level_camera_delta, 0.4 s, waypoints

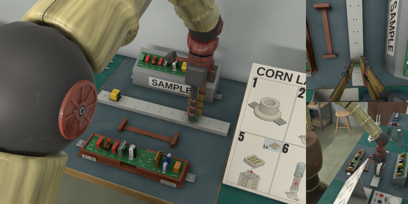R 133 620 725, 0 100 0, 36 0 93, 21. Camera 1520, 1 63 78, 100 -2 0

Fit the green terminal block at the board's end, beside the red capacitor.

R495463498500500500496
